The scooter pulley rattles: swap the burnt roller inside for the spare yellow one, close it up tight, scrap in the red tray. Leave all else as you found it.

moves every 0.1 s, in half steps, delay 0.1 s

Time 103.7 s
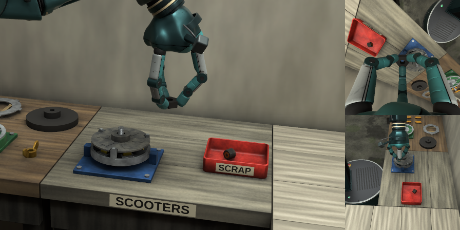C521 R503587488500600500400500500022t500481651i517510652m483510651e431538451

R427546531500448500500
R437540527500454500500
R453530520500466500500
R467520513500476500500
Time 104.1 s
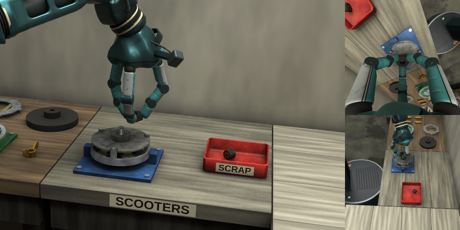C521 R488596494500600500407500462022t500481651i517510652m483510651e419546448

R484510507
R494504502502496502500
R500500500
hold
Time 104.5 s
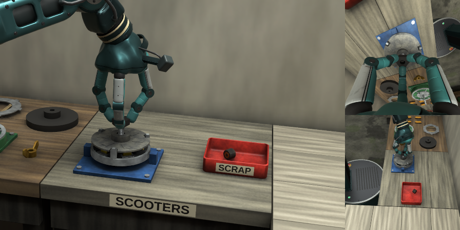C521 R483599496500600500412500452022t500481651i517510652m483510651e416547446

hold
hold
R502504500t500516492i479487487m521488487
R502508498t500514493i482489489m518489489
R502510498t500512495i483490491m516490491
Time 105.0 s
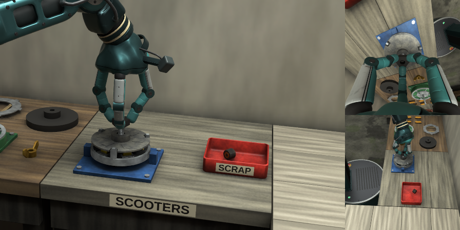C521 R483600496500600500412500452022t500481651i517510652m483510651e417547446

R500510498t500511495i485491492m515491492
R500508500i486491492m514491492
R500504500500508500500t500510495i486492493m514492493
R500502500498542500500i487492493m513492493
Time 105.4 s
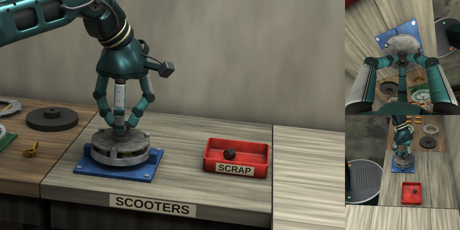C521 R483602496500600500412500452023t500480652i517510652m482510652e417547446

R498500500498580500500
R500498502500600500500t500510496i488492494m513492493
R500498502500604500500m512492494
R500498502500604498500t500509496
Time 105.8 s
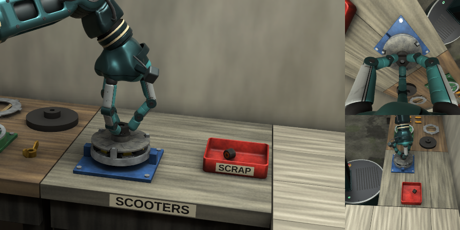C521 R483602496499600500400499499023t500480652i517510652m482510652e418545451

R500498502500604498500
R500500502500604500500
R500498502500602502500
R502498502500596502500
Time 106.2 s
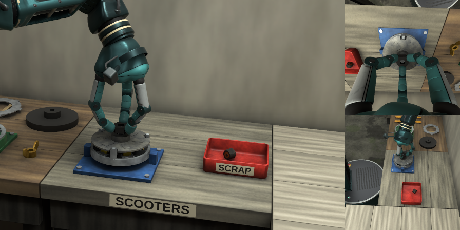C521 R483602496500600500427500568023t500480652i517510652m482510652e424537461

R502500502500588500500
R502498502500566500500
R502498500500534502500
hold
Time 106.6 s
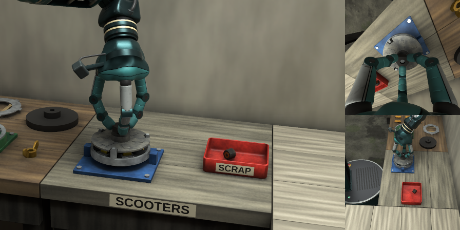C521 R483602496501600500479500598023t500480652i517510652m482510652e435523469

hold
hold
R500500502502496500500t500505498i494496497m506496497
R500502502502492500500t500499500i499500500m501500500
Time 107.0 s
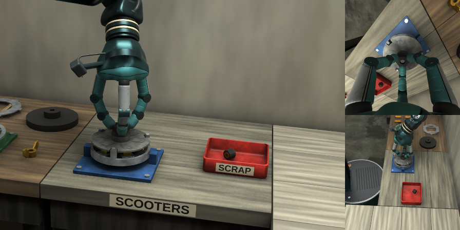C521 R483602496500600499484500599023t500480652i517510652m482510652e436521470

R500502502502490500500i501500500m499500500
R500504502502484500500t500499500i501501500m499501500
R500504502504460502500t500498500i502501500m498501500
R500502500506434504500t500497500i502501500m497502500
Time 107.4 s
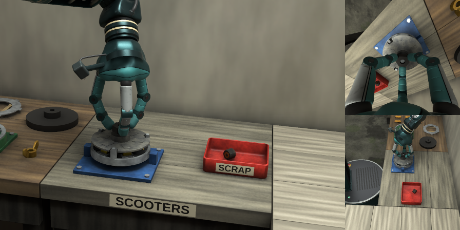C521 R483602496500600501473499596027t500478652i519511653m481511652e434524469

R500500498508420506500t500497500i503502500
R500500498508414506500t500497500
R502500498508412508500t500498499
R502502500506414510500t500500499
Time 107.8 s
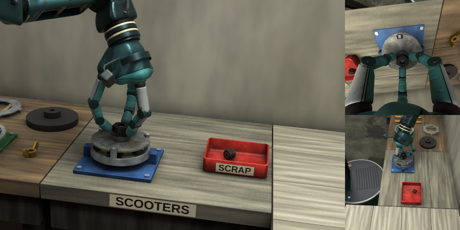C521 R483602496494600505424492565034t500474652i522513653m478512652e427536461

R502500500504442506500t500501500i501501500m499501500
R500500500502476502500t500500501
Rm498501500
hold
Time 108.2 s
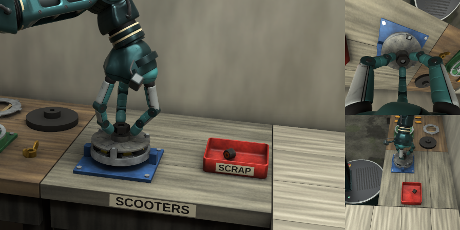C521 R484602496488599504407488535036t500474652i523513653m478513652e425539456

Rt500499500
hold
Rt500505500i496497500m503498501
R500500500500504500500t500511500i491495500m508495500
R500500500500508500500t500509500i493496500
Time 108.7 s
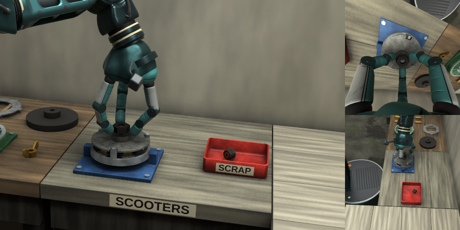C521 R483602496488599504407488535034t500475652i522513653m477513653e425540456

R500500500500510500500t500504498i493496497m506497497
R498502500500526500500t500508496i487493493m510494495
R498502500500566500500t500510494i484491491m512493493
R498500500500600500500i487492493m511494494
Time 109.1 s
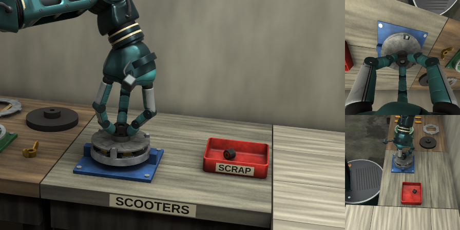C521 R483603496489599506414488550024t500479652i518510652m483510652e425539457

R498500500500612500500t500511495i486492492m512493494
R498500500500614500500t500512495i484490491m514492493
R498498502500616502500t500514494i482489490m515491492
R498498502500616502500
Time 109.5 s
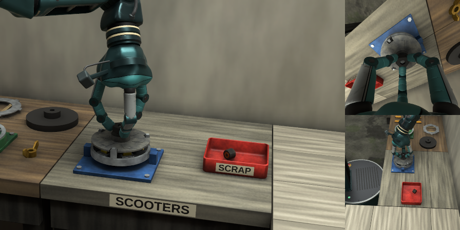C521 R483603496498599512478487597023t500480652i517510652m483510651e431532462

R498498502500616502500
R498498502500616502500i483489490
R498498504500616500500
R498498504500616500500
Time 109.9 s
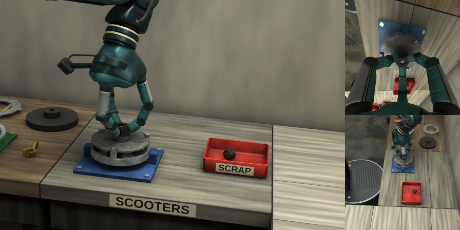C521 R483603496507599510558488581023t500480652i517510652m483510651e440522466

R500498504502614500500
R500498504502614500500
R500498504502614500500
R502498504502616500500
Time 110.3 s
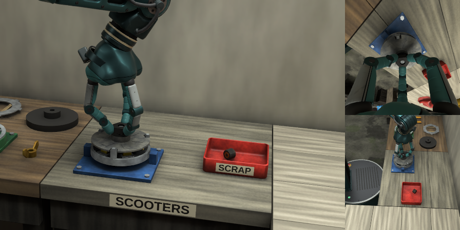C521 R483603496513599500599487511023t500480652i517510652m483510651e442522462

R502498504502616500500
R502498504502614500500
R502498504502614498500
R502500502500616498500
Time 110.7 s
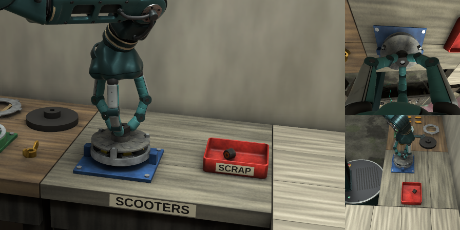C521 R483603496509599491574488434023t500480652i517510652m483510651e437531455

R502498502500616498500
R502498502500614498500
R502500502502614498500
R502498500502614500500i483489490m515490491
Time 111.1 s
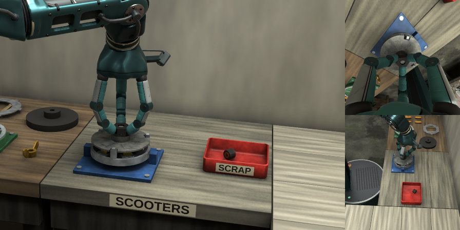C521 R483603496500599487499487401023t500480652i517510652m483510651e429540450

R502498500500614500500
R502498500500598498500i483489490m515490491
R500498502500556498500i483489490m515490491
R500498502i483489490m515490491
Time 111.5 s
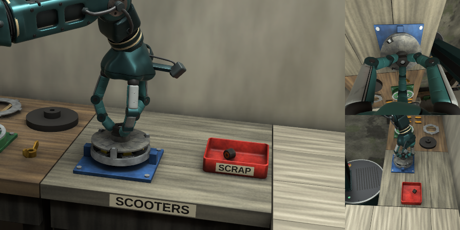C521 R483603496492599491432488427023t500480652i518510652m483510651e423543449

Ri483489490m515490492
Ri483489490m515490492
Rt500508496i489493494m509494495
R500498500500494500500t500501499i498499499m502499499
R500498500500490500500t500499500i501500500m499500500
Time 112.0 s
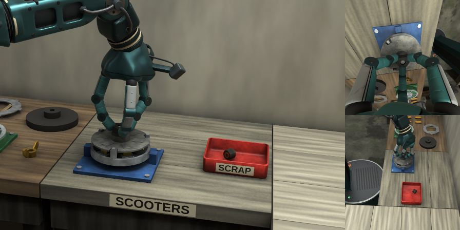C521 R483603496492599491430488430023t500480652i518510652m483510651e423543449

R500500500498490500500t500498500i501501500m499501500
R500500500498472502500t500498500i501501500m499501500
R498500500498432502500t500497500i502501500m499501500
R498502500500398502500t500497500i503502499m497502499
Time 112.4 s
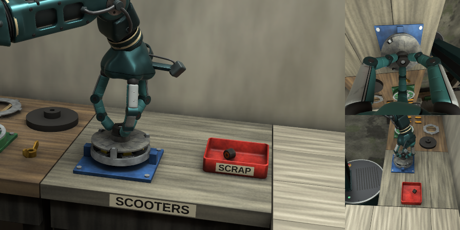C521 R483603496493599490438488422028t500478652i520512652m481511652e424543449

R498502498500384500500
R498500498500382500500
R498500500500382500500t500499500m499500500
R500500500500382502500t500498500i501500501m499500501
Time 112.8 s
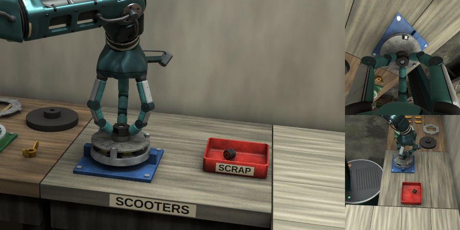C521 R483603496502599487512487402034t500475652i523513652m478513651e429540450

R500500500500382502500
R500498500502382500500t500498501
R498498500500382500500m499500501
R498500498500382500500
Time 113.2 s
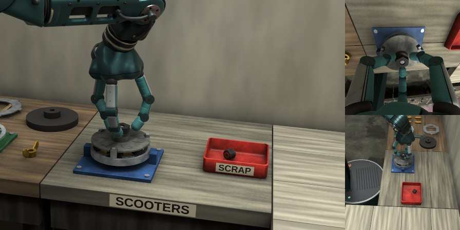C521 R483603496511599493583487446037t500473652i524514652m477513652e437532455

R500500500500382502500
R500500500500382502500
R500498500500382500500
R500498498500382500500
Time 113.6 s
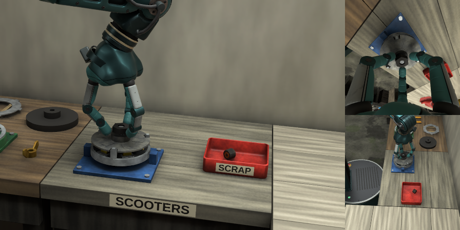C521 R483603496512599504595488528038t500473653i523514652m476514653e443521463

R500498500500384500500
R500498500500382498500
R498500500498382498500
R500502500498382498500
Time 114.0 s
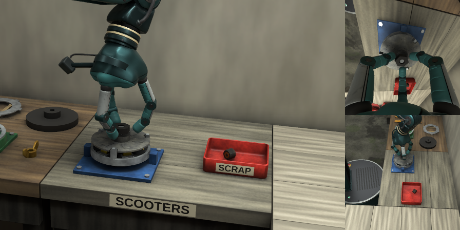C521 R483603496505599512540487591038t500473653i523514652m476514653e439523465

R500500500500382500500
R500500500500382500500
R500500500500382500500
R500500500500382500500
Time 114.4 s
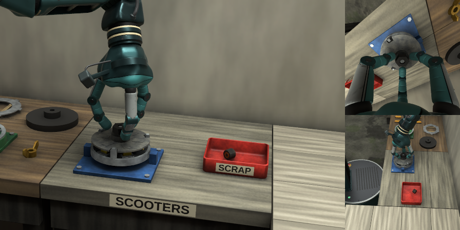C521 R483603496494599512457487589038t500473653i523514652m476514653e431533462

R500500500500382498500
R500500500500402498500
R500500500500446498500
hold
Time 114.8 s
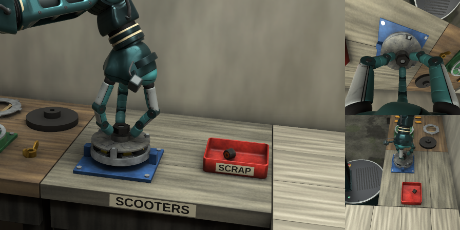C521 R483603496488599504405488529038t500473653i523514652m476514653e424540456

R500502500500498500500
hold
hold
R500498500500504500500t500505500i496498500m504497500
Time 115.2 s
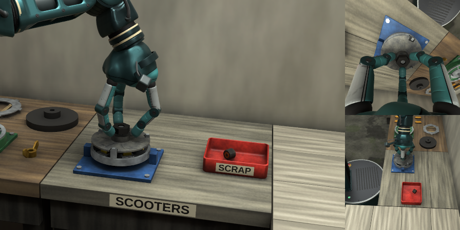C521 R483603496488599502403488522038t500473653i523514652m476514653e424540455

R500498498500508500500t500511500i491495500m509495500
R498498500500510500500t500503499i497498499m504498499
R498500500500518500500t500508497i490494496m510494496
R498500500500554500500t500511494i485491492m515492492
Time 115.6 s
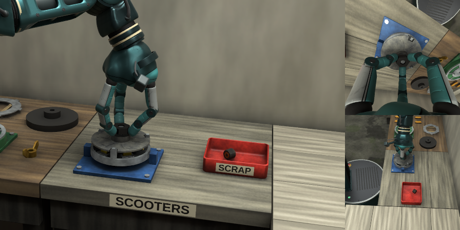C521 R483603496488599503404488526026t500479653i519511653m481511653e424540455

R500500500500594500500t500514494i484490492m516491492
R500500500500614500500t500514494i484490491m516491491
R498498500500618500500t500515494i483490491m517490491
R498498500500618500500m516490491
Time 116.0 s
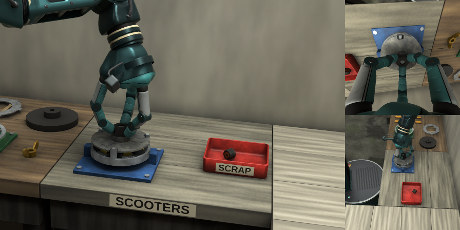C521 R483603496492599509435488575023t500480652i518510652m483510652e428536460

R498498500500618502500
R498498502500618502500i483490491
R498498502500618502500
R498498502500618500500
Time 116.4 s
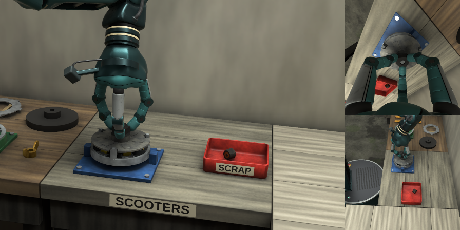C521 R483603496502599512514488598023t500480652i517510652m483510652e436526465

R498498502502618500500
R500498502502618500500
R500498504502618500500
R500498504502618500500
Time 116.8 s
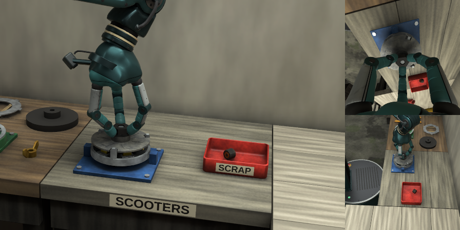C521 R483603496511599506584487553023t500480652i517510652m483510652e442520464

R500498504502618500500
R502500504502618500500t500514493i484489491m516489491
R502500504502618500500i484489491m516489491
R502498502502618500500i484489490m516489490
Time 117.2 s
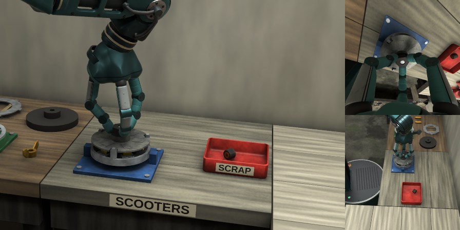C521 R483603496512599496595487470023t500480652i517510652m483510652e440528458

R502498502500618500500i484489490m516489490
R502498502500618500500i484489490m516489490
R502498502500618498500i484489490m516489490
R502498500500618498500i484489491m516489491
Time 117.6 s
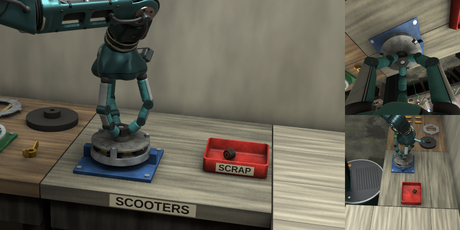C521 R483603496504599488539487409023t500480652i517510652m483510652e432537451

R502498500500618498500i484489491m516489491
R502498500500618498500i484489491m516489491
R502498500500610498500i484489490m516489490
R502498500502570498500i484488490m516489490
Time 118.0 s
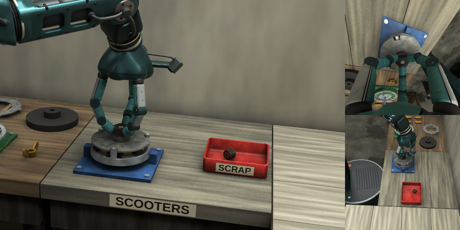C521 R483603496494599489456487411023t500480652i517510652m483510652e425542449

Ri484488490m516489490
R500498502500504500500i484488490m516489490
Ri484488490m516489490
Ri484488490m516489490
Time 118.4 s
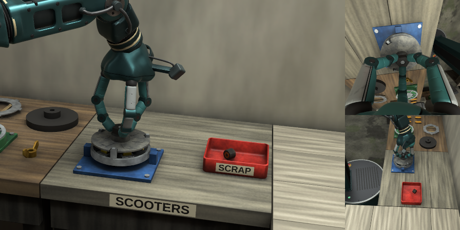C521 R483603496492599492430488429023t500480652i517510652m483510652e423544449

Rt500510495i488491493m512491493
R500498500500496500500t500504499i496497498m504497498
R500496500500492502500t500499500i501500500m499500500
R500496500498488502500t500499500
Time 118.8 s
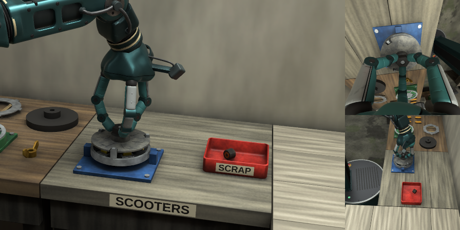C521 R483603496492599492431489429024t500479652i518510652m482510652e423544449

R500498500498482502500t500498500i501501500m499501500
R498500500498446502500t500498500i502501500m499501500
R496500500498406502500t500496500i503502500m497502500
R498502500500386500500
